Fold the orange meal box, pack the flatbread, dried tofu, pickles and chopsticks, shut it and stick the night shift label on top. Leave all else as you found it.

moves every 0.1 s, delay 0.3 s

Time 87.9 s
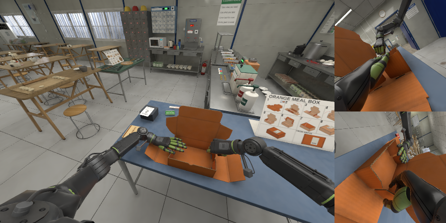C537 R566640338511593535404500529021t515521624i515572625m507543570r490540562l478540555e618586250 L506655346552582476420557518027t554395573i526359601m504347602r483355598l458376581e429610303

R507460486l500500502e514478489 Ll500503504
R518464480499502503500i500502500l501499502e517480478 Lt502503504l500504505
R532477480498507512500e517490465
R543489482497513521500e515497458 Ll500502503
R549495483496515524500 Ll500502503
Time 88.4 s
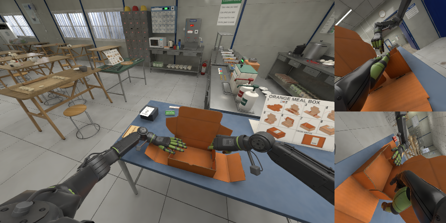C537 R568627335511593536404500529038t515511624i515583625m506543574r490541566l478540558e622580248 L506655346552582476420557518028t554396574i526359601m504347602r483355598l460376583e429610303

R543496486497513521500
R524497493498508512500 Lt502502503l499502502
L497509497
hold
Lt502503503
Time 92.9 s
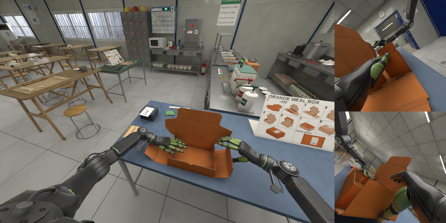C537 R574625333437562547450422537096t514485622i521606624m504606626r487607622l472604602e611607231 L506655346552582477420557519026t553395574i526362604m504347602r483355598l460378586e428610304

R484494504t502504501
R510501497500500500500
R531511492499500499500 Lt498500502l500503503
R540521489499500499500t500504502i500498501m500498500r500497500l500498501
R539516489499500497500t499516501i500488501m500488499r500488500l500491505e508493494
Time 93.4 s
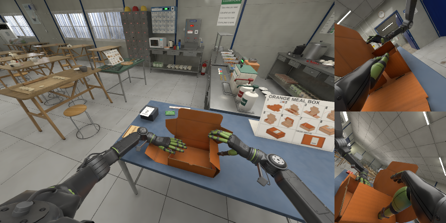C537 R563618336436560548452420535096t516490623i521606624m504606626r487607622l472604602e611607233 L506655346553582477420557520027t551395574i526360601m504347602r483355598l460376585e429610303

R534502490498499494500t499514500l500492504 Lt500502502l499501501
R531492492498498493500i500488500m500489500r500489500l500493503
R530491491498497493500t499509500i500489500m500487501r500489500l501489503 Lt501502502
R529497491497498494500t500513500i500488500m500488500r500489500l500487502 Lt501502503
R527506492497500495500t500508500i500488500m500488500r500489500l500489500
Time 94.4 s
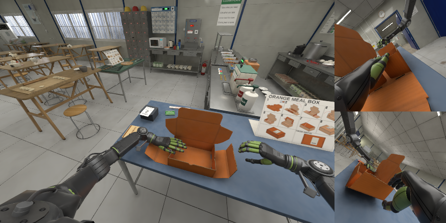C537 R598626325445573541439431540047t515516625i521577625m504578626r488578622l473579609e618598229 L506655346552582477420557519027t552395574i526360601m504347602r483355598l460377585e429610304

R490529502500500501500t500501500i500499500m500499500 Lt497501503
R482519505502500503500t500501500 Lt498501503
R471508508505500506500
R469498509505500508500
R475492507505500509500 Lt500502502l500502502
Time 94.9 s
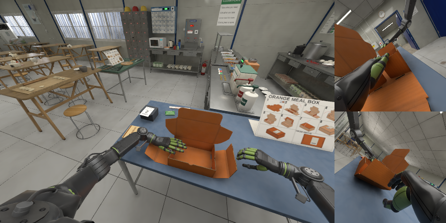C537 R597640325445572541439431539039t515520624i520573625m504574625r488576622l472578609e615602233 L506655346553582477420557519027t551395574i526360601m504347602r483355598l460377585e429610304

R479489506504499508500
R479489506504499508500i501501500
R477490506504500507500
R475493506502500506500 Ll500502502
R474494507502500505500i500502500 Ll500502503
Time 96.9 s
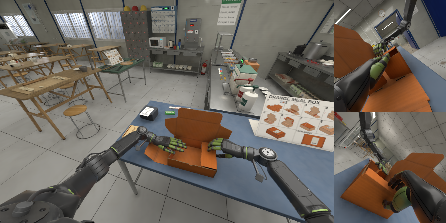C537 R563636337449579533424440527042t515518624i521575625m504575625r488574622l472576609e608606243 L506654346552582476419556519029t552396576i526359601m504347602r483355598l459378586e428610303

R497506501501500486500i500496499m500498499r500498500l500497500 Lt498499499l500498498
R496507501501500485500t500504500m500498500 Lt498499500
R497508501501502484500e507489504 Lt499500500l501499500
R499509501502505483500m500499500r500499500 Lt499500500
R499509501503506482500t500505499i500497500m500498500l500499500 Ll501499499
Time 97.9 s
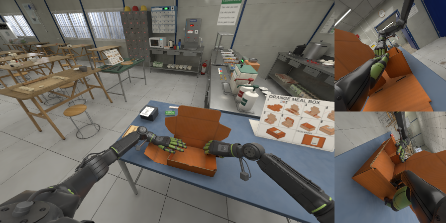C537 R564644339505592539406492534028t515527623i521570625m504570625r488567622l473568609e614596246 L506653345552582476419556519027t551395574i526359601m504347602r483355598l461377585e428610303

R504506501506503494500t501509498i500493499r500497499l500499500 Ll499500499
R504506499507501495500t502510498i500493499m500497500r500496499l500498500 Lt498499500l499499498
R503505499507501496500t502510498i499493499m500497500 Lt501500500l499499498
R503505498507501496500t503511497i499492498m500496499 Ll499499498
R502506498507500496500t503512497i499492498m500496499r500497499l500498500 Lt503501500l499499497
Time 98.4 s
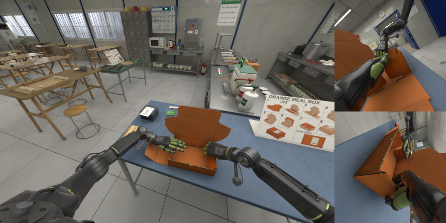C537 R565646341520585548408499540021t514530623i521566624m504566624r488565622l473567609e614597245 L506653346552582476419556519027t551395574i526359600m504347602r483355598l461378586e428610303

R502508499507500496500t504513496i500491498m500495499r500496499 Lt503501500l499499497
R502507499506500497500t504514496 Lt503501500l498498496
Rt504515495i500492498m500496499 Ll498498495
R501505499t504517495i500492498m500496499r501497499l500499500 Lt501501500l498497494
Rt504518495i500491498r501496499 Ll499498495
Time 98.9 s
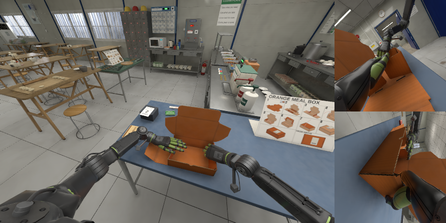C537 R566647341526576560408500540015t514533623i521562624m504563624r487562621l472564609e614601240 L506653346552582477419556519027t553395574i526359600m504347602r483355598l461377586e428610303

Rt505519494i499491498m500495499l500499500 Lt500500501l499497494
Rt505520493i499489497m500494498l500498500 Lt501501501l499497494
Lt499500501l499497494
Rt506522492m500494498r500496498 Ll499498494
Lt496499501l499497493
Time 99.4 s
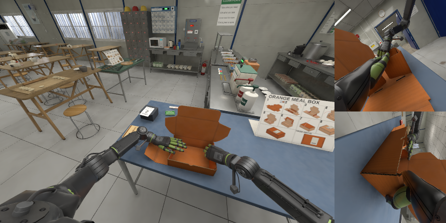C537 R566647341526575561408500540012t513534623i521561624m504562624r488561621l472562609e614601239 L506654346552582476419556519028t554395574i526359600m504347602r483355598l459375582e428610303

Rt507524490i500489496r500496498 Ll499497493
Li500500499l500498494
Rt507525489i500488496m501493497 Lt499500501l500499495
Li500500499l501501501
Lt500501501i501496495l501504506
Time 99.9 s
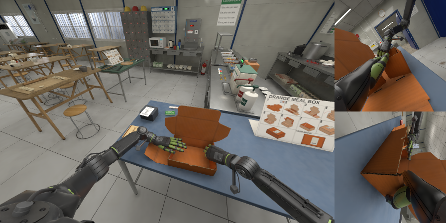C537 R566647341526575561408500540011t513535623i521560624m504561624r488561621l472561609e614601239 L506654346551582476419556518027t551395574i526359600m504347602r483355598l458372578e428610303

Lt500501501
Lt501501501l501503505
Lt499500501i500496495l501503504
hold
R499505499t507522491 Lt499501501l500502503
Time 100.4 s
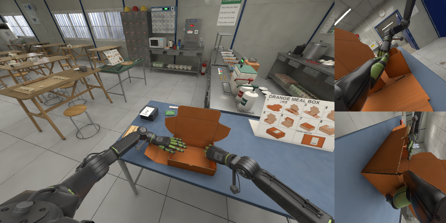C537 R566647341526575561408500540009t513536622i521559624m505561624r488561621l472561609e614601239 L506654346551582475419556518027t552395574i527360601m504347602r483355598l460374581e428610303

R499507499501500500500 Lt500501501l500502502
R499510499502500499500t507521492i499490496
R499514499 L499502499t498500501l500501500
R499516499t508520492i499493497m500495497 L499506499l499500500
R498516498499501500500i500495498m500497498r500498500 L500509499t497500501
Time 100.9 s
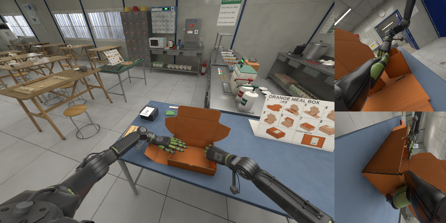C537 R566647341526574562408499540009t513536622i521558624m505560624r488561621l472561609e614602239 L506654346551582476419556518027t551395574i526359601m504347602r483355598l460378586e428610303

R498515498t504521492i500494499m500498500r500500501 L499509499e501499501
hold
Rr500499500 Ll501501501
Ri499495498r500498499 Lt499501503
hold
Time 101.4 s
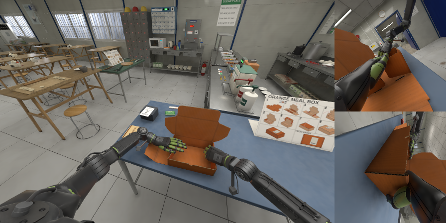C537 R566649341527573563408499540006t512536622i521556623m505558623r487560621l472561609e613603239 L506655346552582476420557519026t549394573i526359601m504347602r483355598l459377585e429610305

R498514499t506517493i500496498m500499499 Lt499501504l500501502
R499516499t506515495i500497499 Ll500500501
R499518499t506513496i500498499m499500500r500499500 Lt499502504
R499520499t506512496i500499499
R499521499m500501500 Lt498502503l501502503
Rt506511497 Lt503503503l501503503
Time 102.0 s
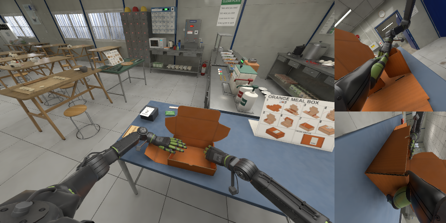C537 R566650341527574562409499541006t511536622i520556623m504558623r487560621l472561609e613603239 L506654346552582476420557519026t551394574i526359600m504347602r483355598l460377585e428609305

Rt503506499 Lt503503503l500503503
Rt500501500i500500501r500501500 Ll500504504
Rt500498500i500503501m499502501r500503500l500503500 Lt503502502l498499498
R500518500t500497500i500505501m499504501r500505500l500505500 Ll498497496
Rt502491500i500513501m500509501r500510500l500509500 Lt503501501l498497495
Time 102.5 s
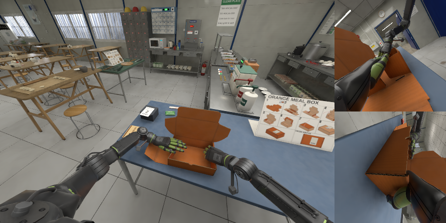C537 R566650341527575560409500541007t510535622i520555622m504559623r487559621l472561609e613603240 L506654347552582477420557519027t549395575i526359600m504347602r483355598l462379588e428609305

Rt505489501i500518503m500509501r500509501l500510500 Ll498498495
Rt506489501i501520503m500507501r500507501l500508500 Lt504502501l498498496
Rt506492502i501519503m500504501 Lt505503501l499499497
Rt504495501i502518502 Ll499500499
Ri502517502 Ll500501500
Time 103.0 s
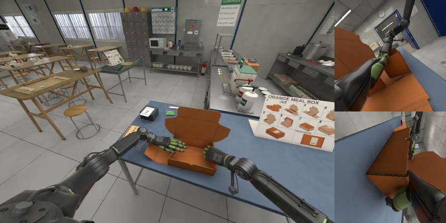C537 R566651341525575561408499540024t511525623i520562623m504567624r487569621l472570609e613602240 L506654347552582477420556519026t550394575i526359600m504347602r483355598l460378586e428609305

Rt501500500i503514502 Lt505503502
Rt499505500i501504501m500499500r500496500l500496500 Lt504502503
Rt499513498i501497500m500498499 Lt503502503
Rt499518497i501493500m500496499
Rt500517496i501492499 Lt504504503l500500501
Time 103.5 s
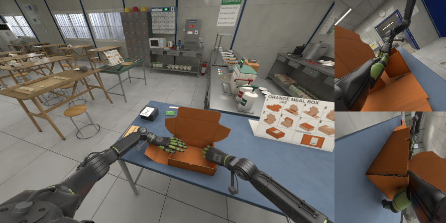C537 R566650341525575561408498540041t517517624i520575625m504571625r487572622l472574609e613603240 L506655346552582476419556518027t550394573i526359600m504347602r483355598l460378584e429609305

R502514499t501510498i501493500r500501500l500501500 Lt505504503
R501505499500501496500t500499501i501498500m500504501r500505500l500504500
R500495500500501497500t500488502i501504500m500510501r500510500l500509500 Lt504503503
R499485501500501498500t500483502i502506500m500512501r500511500l500511500 Lt502502503i500501500l500501502
R498473499497501500500t500484501i501507500
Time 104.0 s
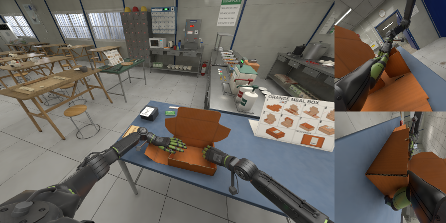C537 R565650341524575562408498539024t515531622i520573625m504567624r487568622l472570609e613602240 L506655346552582476419556518027t550394574i526359600m504347602r483355598l460377584e429609305

R498465493488501504500t500475499i500516500m500516500r500515500l500515498 Lt501502503
R499461489480501508500t500475500i500525500m500522501r501519500l500521494 Li501495494
R499460489474501510500t500479499m500523500r500522500l500520493 Lt503503502l499501502
R498465490476500510500t500488499m500515499 Lt503502502
R498480494486499506500i500504499r500508499
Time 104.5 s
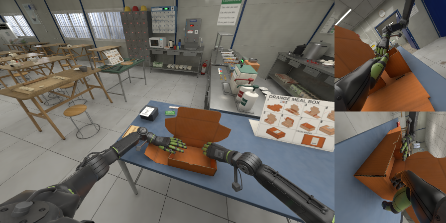C537 R565641339523581554408500540057t515510625i521582625m504582626r487583622l472585609e616597241 L506655346552582476419556518025t550395575i526362604m504347602r483355598l460377584e428609304

Rr500504499 Lt502502502
hold
R500499500
Lt502501502
hold
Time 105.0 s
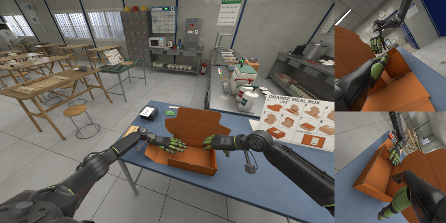C537 R564628334512596527408500540096t515488623i521604625m504606625r487606621l472604602e617589249 L506655346552582477420556519027t550395575i527360601m504347602r483355598l460376585e428609303

Lt502501501
R491498501494497502500 L499502497t503502501
R475496504482490506500 L499493497
R460496508480489507500 L494483502501499503500t504502501
R452499510490494504500 L486475510506497507500t504501499
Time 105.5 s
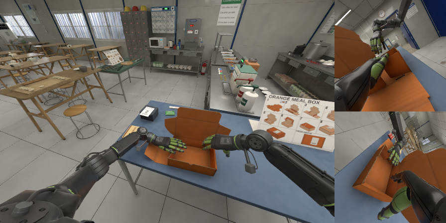C537 R563628334511596526408500540096t515488623i521605625m504606625r487607621l472605602e617589249 L506655346552582477420556519026t550394575i527360601m504347602r483355598l460377585e428609304

R461504506 L479469512509494510500t503500499l501499499
R480509501 L473465508510490509500
R494513499 L471462504510487507500t500499499
R498514499 L471461504510486506500l500500499e456474488
R499514500 L471462505511486506500t501500499
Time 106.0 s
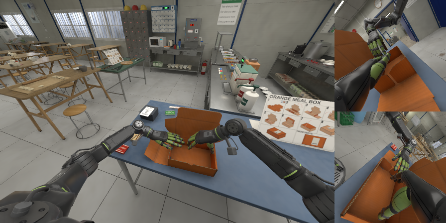C537 R544629337502600506404500528096t515488623i521605625m504606625r487607621l472605602e605589265 L499644349543589488412545518029t556397575i527359601m504347602r483355598l460377586e419604302

R498514500 L471462506511486507500t499500500
R498510500 L478471504508489505500t501500500
L490486500t499500500
Lt501500500
hold
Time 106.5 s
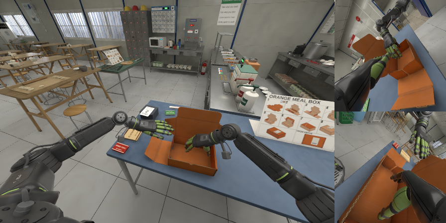C537 R542636337502600506404500529096t515488623i521605625m504606625r487607621l472605602e603593265 L483623354531594516405531501028t555396574i527359601m504347602r483355598l460377585e395589296

L501499500
Lt499500500
Lt501500500
R501499498 Lt499500500
hold
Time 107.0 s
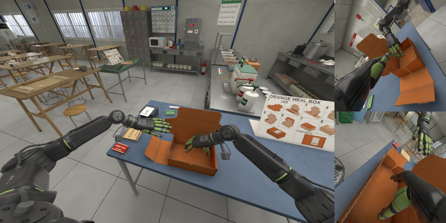C537 R542637337502600507404500529096t515488623i521605625m504606625r487607621l472605602e602593265 L481621355530594518405531500028t556396574i527359601m504347602r483355598l460377585e392587295

R501499498 Lt499500500
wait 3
Lt509506504i499501501m500502502
Lt523529519i497512511m500512510r501505505l500501502
Lt516559537i496520516m500528519r502516514l503504506
Lt484584545i496527518m500533518r504526519l507510512
Lt446587533i497520511m500528512r504529517l510515514
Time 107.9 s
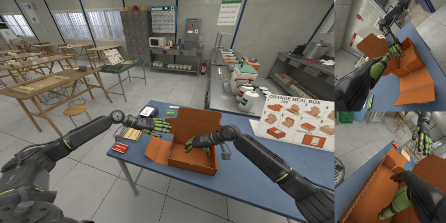C537 R542637337502600507404500529096t515488623i521605625m504606625r487607621l472605602e603593265 L481621355530594518405531500030t560399576i526361602m504348603r483355598l460377585e392587295

Lt449560514i499512506m500518506l508511509
Lt467532500m500512502r501512505
Lt489513497l502505503
Lt491505498r500503501
hold
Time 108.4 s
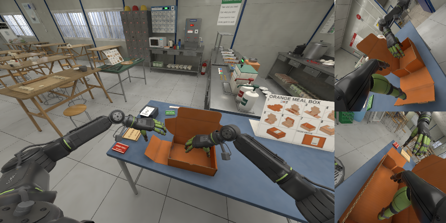C537 R542637337502600507404500529096t515488623i521605625m504606625r487607621l472605602e603593265 L481621355530594518405531500096t526505625i521393624m504389625r487389620l470392600e392587295

Lt496500500
hold
hold
hold
hold
